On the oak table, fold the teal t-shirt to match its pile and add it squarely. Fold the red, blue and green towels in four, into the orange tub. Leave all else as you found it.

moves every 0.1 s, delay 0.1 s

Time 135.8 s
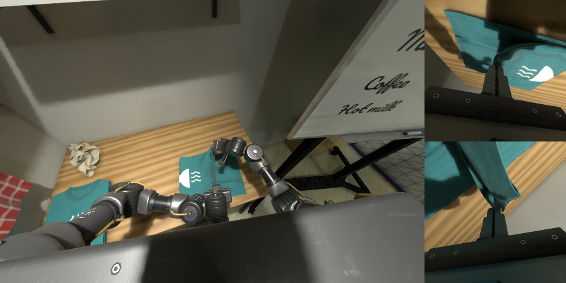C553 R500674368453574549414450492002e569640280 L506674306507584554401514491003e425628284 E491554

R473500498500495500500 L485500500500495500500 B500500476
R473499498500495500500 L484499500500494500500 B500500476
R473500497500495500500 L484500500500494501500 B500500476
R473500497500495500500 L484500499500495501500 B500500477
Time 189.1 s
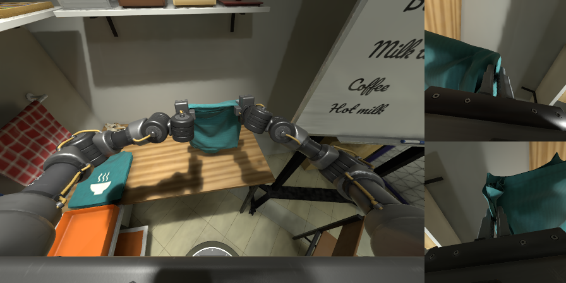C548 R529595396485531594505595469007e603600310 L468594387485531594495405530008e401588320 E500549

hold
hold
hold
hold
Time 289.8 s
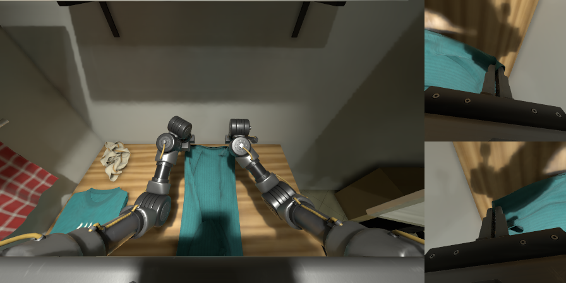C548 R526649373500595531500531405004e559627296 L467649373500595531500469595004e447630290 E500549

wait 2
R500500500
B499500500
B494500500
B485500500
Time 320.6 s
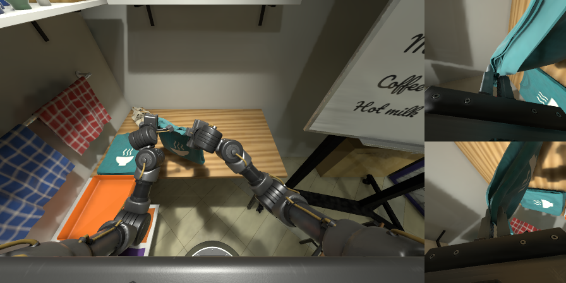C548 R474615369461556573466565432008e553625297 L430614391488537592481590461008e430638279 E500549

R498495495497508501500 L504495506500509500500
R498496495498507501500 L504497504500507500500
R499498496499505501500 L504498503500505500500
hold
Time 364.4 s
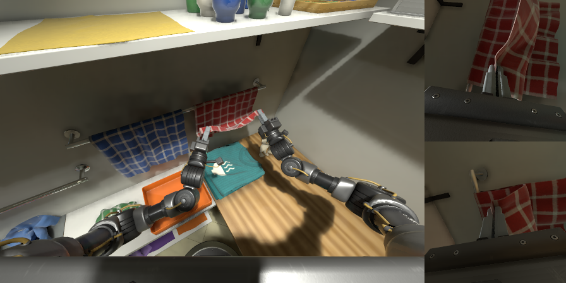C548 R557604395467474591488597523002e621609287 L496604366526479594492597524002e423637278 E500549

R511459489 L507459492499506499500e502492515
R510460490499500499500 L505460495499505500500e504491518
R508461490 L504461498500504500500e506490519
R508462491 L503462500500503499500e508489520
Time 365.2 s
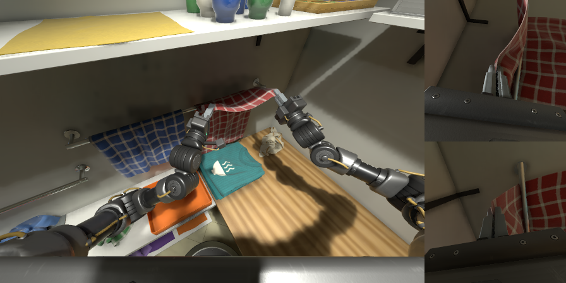C548 R564573387467476591489597521002e636592284 L500574363537479591496597524002e427630292 E500549

R506465492 L503464502500502500500
R505471493 L502471501500502500500
R504479495 L501480501
R501489498 L500489501
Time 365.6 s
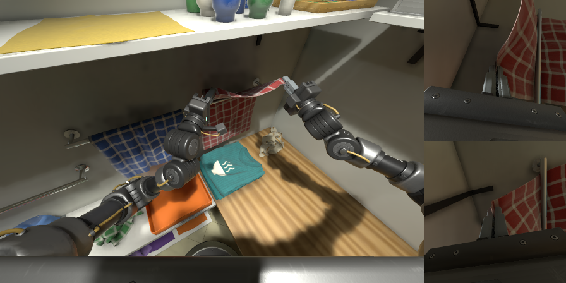C548 R566560384466476591489597521002e641583283 L501560363540479589496597524002e432624300 E500549

hold
hold
hold
hold
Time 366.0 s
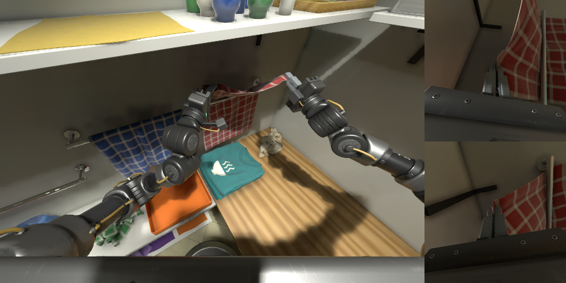C548 R567557384466476591489597521002e642582283 L501557364540479589496597524002e433623302 E500549

hold
hold
hold
hold
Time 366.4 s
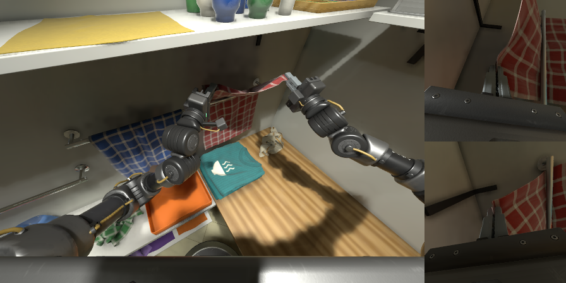C548 R567557384466476591489597521002e642582283 L501557364540479589496597524002e433623302 E500549

hold
R500499499
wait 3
B498500499
B488500492
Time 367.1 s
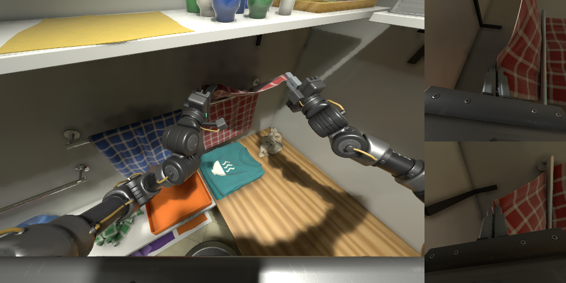C548 R567557383466476591489597521002e642582283 L501557364540479589496597524002e433623302 E500549

B473500480
L502497493 B460501468
R503495489 B451502460
B448502459
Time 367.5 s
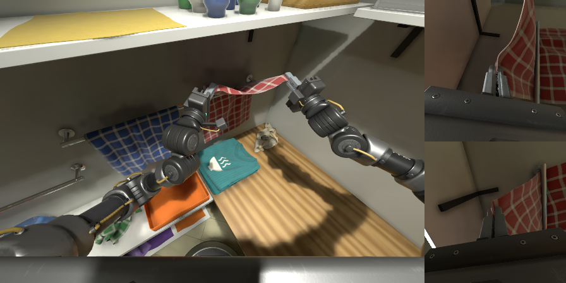C548 R567558383466477591489597521002e642582280 L501558363540480589496597524002e433622299 E500549

L500498495500501500500 B452502465
B463501473
R495504509 B478500485
R495504510 L496504510 B492500493
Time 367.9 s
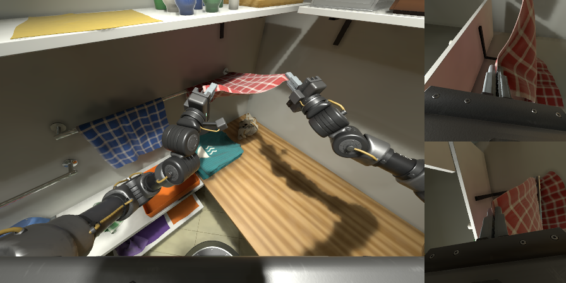C547 R567556384466475591488597522002e641582285 L501556364541479589496597525002e432623305 E500549

B495500489
L500501504 B489500476
R503499496 L503498495 B482501462
R504496489 L504495489 B476501450
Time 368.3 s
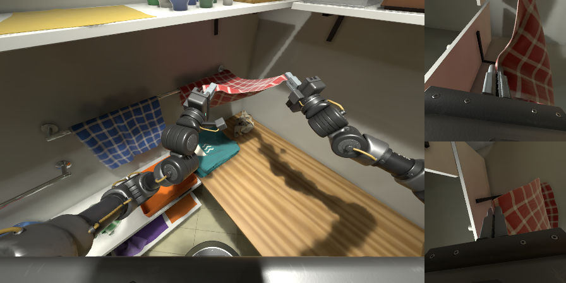C548 R567558383466477591489597521002e643582280 L501558363541480589496597523002e432622300 E500549

R504496491 B470502441
B466502434
R499500501 L499501501 B464502429
R498500500500501500500 B463503427
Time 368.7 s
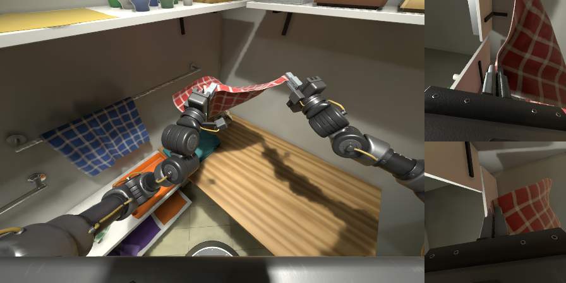C548 R567557383466476591489597521002e642581282 L501557363541480589496597524002e432622303 E500549

L500499499 B464503426
B464503428
B466502435
R498500501 L497500500 B469502441
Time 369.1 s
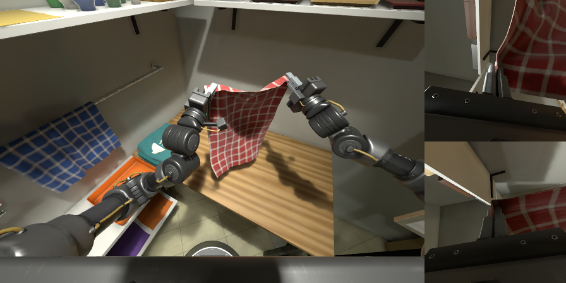C548 R567557383467476591488597521002e641582282 L502557364541480589496597524002e432622303 E500549

R496500502 B474502449
L496501502 B480501460
R498501503 B486501473
R498501504 L498501503 B493501485
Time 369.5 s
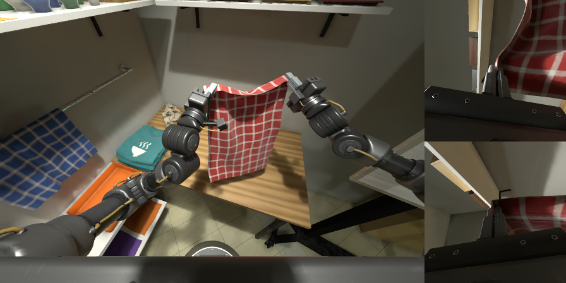C548 R567557383467476591489597521002e642582283 L501557364541479589496597524002e432623303 E500549

R497501504 L497501503
hold
hold
hold
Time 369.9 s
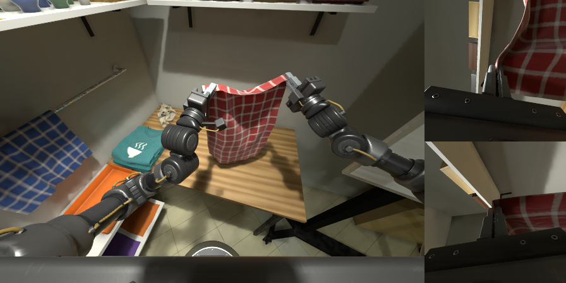C548 R567557383467476591489597521002e642582282 L501557364541480589496597524002e432622302 E500549

R501499498
R501499499500499500500
R499500500
R499500501
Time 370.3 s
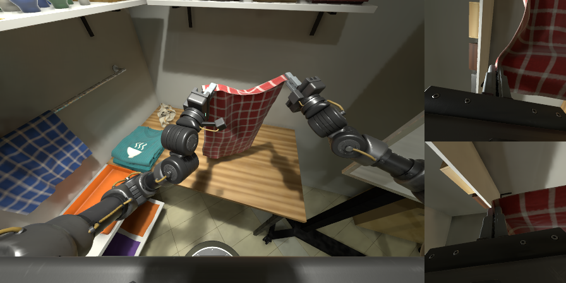C548 R567557384467476591488597521002e641582283 L501557364541480589496597524002e431622303 E500549

hold
hold
hold
B500500500
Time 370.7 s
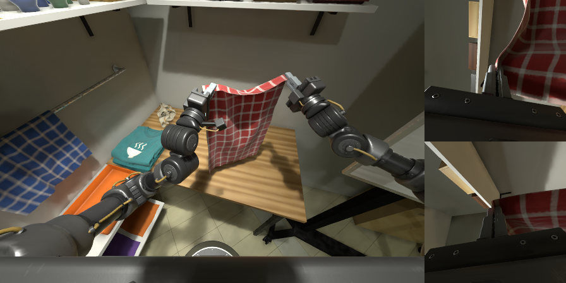C548 R567557384466476591488597521002e642582282 L501557363541480589496597524002e432622302 E500549

hold
hold
hold
hold
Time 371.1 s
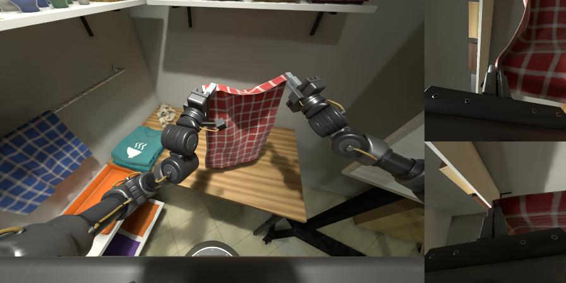C548 R567557384466476591488597521002e642582282 L501557363541480589496597524002e432622302 E500549

hold
hold
hold
hold
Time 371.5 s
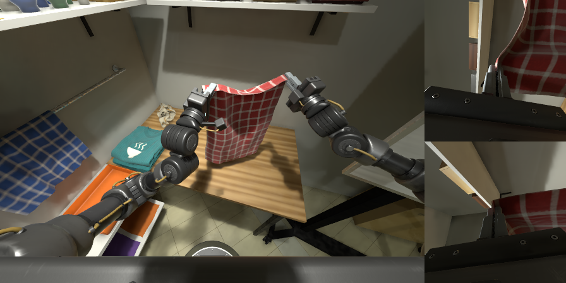C548 R567557384466476591488597521002e642582283 L501557364541480589496597524002e432622302 E500549

hold
hold
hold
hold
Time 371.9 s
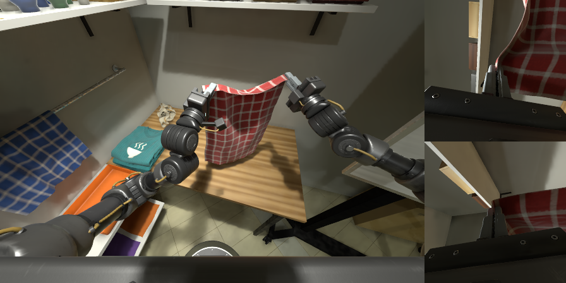C548 R567557384466476591488597521002e642582282 L501557363541480589496597524002e432622302 E500549

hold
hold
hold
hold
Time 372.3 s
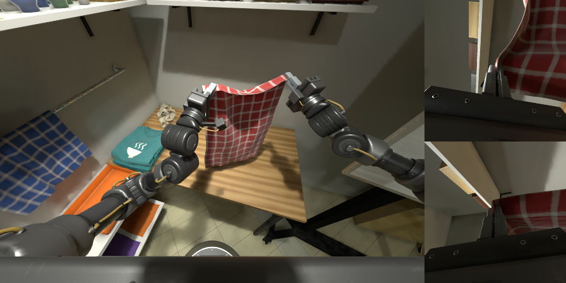C548 R567557384466476591488597521002e642582283 L501557363541480589496597524002e432622302 E500549

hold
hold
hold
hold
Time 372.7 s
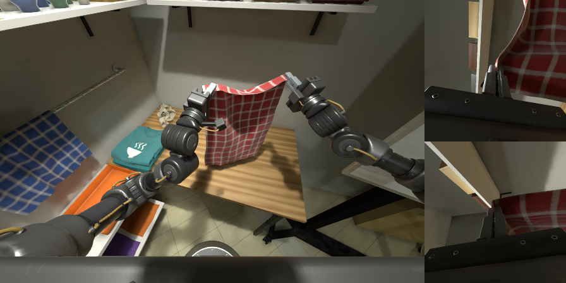C548 R567557384466476591488597521002e642582283 L501557364541480589496597524002e432622302 E500549

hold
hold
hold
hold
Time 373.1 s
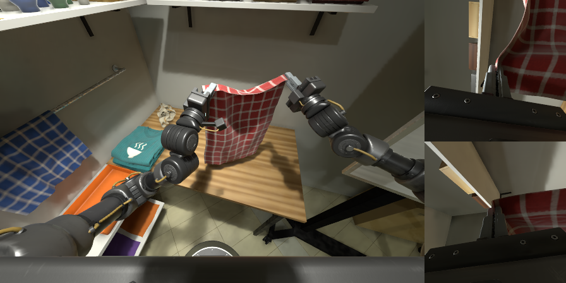C548 R567557384466476591488597521002e642582283 L501557364541480589496597524002e432622302 E500549

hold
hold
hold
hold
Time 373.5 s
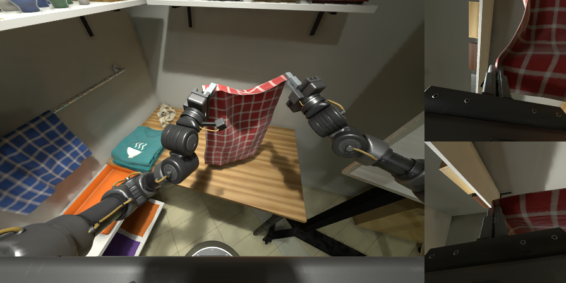C548 R567557384466476591488597521002e642582283 L501557363541480589496597524002e432622302 E500549

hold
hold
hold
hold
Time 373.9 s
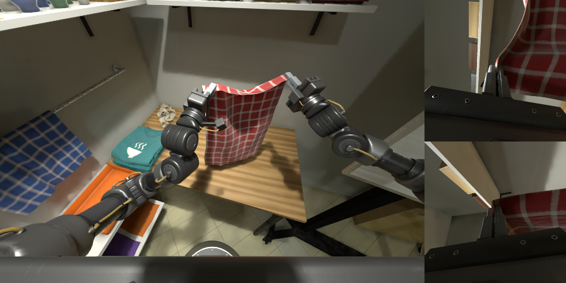C548 R567557384466476591488597521002e642582283 L501557364541480589496597524002e432622302 E500549

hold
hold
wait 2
R499500499 L499500500
R495500496500501500500 L495500499
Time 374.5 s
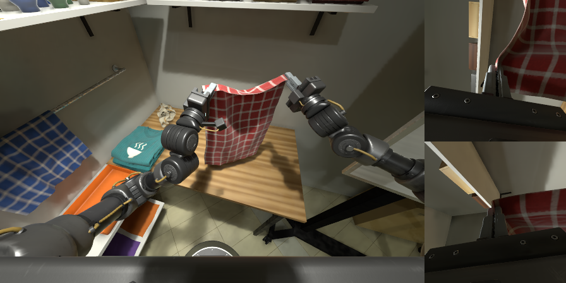C548 R567557384466476591488597521002e642582283 L501557364541480589496597524002e432622302 E500549

R491500492500502500500 L489500498500501500500
R486500488500504500500 L482500497
R482499486501505500500 L477500496500501500500
R479499484501506500500 L475500496500502500500
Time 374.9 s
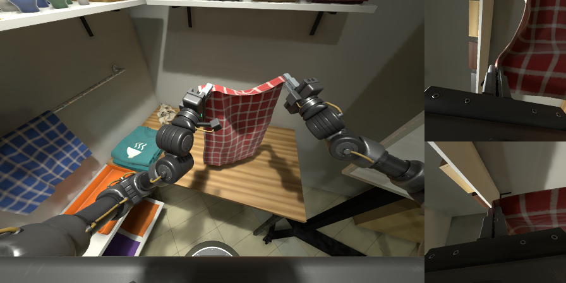C548 R564557381469476592489597521002e640584284 L497557363542480589496597524002e426622303 E500549

R480500484500506500500 L475501496
R480501484500506500500 L476501497500502499500
R480502484500506500500 L476501497500502499500
R480502484501507500500 L476501497500502500500
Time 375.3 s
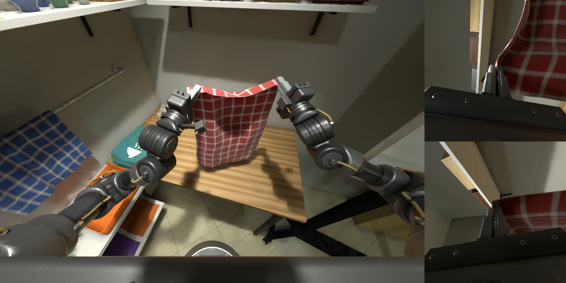C548 R556557374476476594490597522002e631595288 L488558362543480588497597524002e410618302 E500549

R480502485501507500500 L475502497500502500500
R480503485501508500500 L475503498501503500500
R480503485500509500500 L475504498501503500500e448469490
R482504486500510500500 L475505498500503500500e453470488
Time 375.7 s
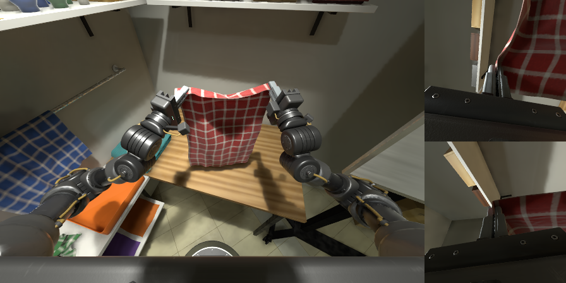C548 R548558368484476596493597523002e609615292 L478558361546480586498597524002e390609300 E500549

R483505487500510500500 L476505499500503500500
R485507489501511500500 L480506500500503500500
R487507490501511500500e423522475 L483506500500503500500
R490508493500510500500e437515475 L486507500500503500500
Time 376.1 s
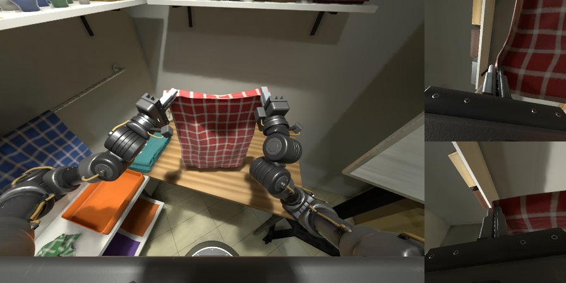C548 R541560363496476597496597524002e574631289 L469560361549479585499597524002e373599295 E500549

R492508495500510500500 L488508501500503500500
R494508497500510500500 L491509501500503500500
R496510499500509500500 L493510502
R498512501499506500500 L496512503499501500500
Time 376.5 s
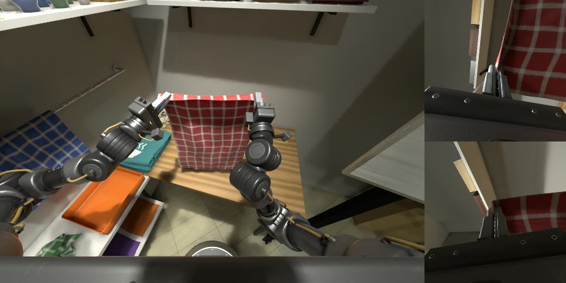C548 R537564361510476597499597524002e553636281 L463564361553479582500597524002e365594290 E500549

R500515502498502500500 L499515503498501500500
R501516503498500500500 L501515503497500500500
R502516504498500500500 L501516504
R502515504498500500500 L501515504498500500500
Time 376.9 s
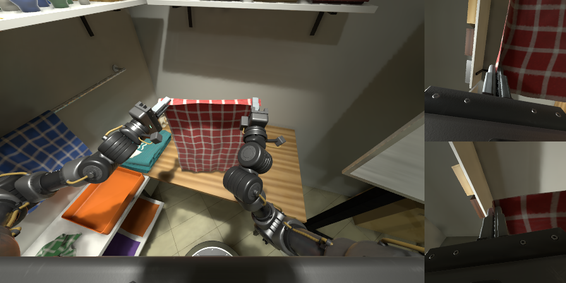C548 R536569361514478597500598522002e551637277 L462569362554481582500598522002e364594287 E500549

R501516505498500500500 L500516505498500500500
R500518508497500500500 L499518508497500500500
R500521512496500500500 L499521512496500500500
R501521516495500500500 L500521516495500499500
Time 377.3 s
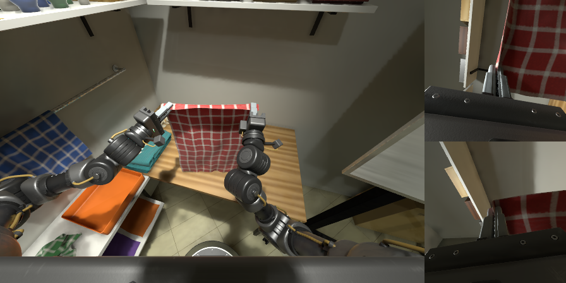C548 R537576364515481597500598519002e555639275 L462576364554484583500598519002e365597287 E500549

R501520519495500500500e511498507 L500520518495500499500e504499506
R501518521496500500500e511496510 L500518520496500500500e504497508
R500517521496500500500e509496510 L500516521496500500500
R501516521496500500500 L500516522496500500500
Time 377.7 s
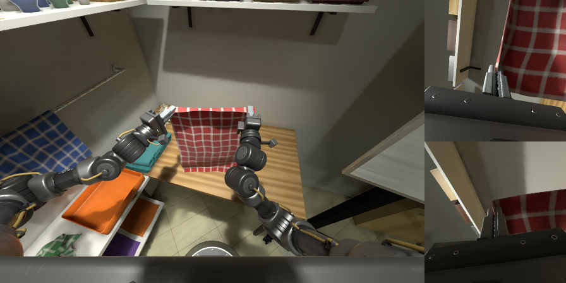C548 R537584371515487598500599513002e559638277 L462584371554489584500599513002e366597288 E500549

R501516521496500499500 L499515521496500500500
R500516522496500499500 L500515521496500500500
R500516522496500500500 L500515521496499500500
R500517522495500500500 L500518522496499500500
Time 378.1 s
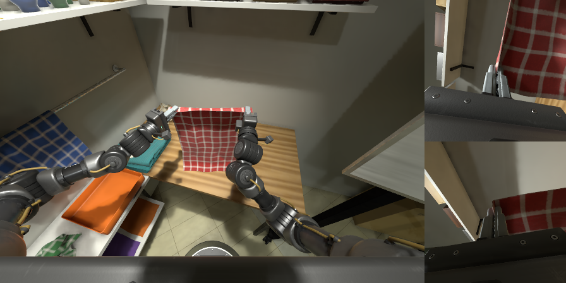C548 R537591380515492599500600508002e562637281 L462590380554493584500600508002e369597292 E500549

R500518522495500500500 L500519522496500500500
R500519523495500500500 L500520522495500500500
R500521523496500500500 L499520523495500500500
R501522523495500500500 L500521523495500500500e510499511
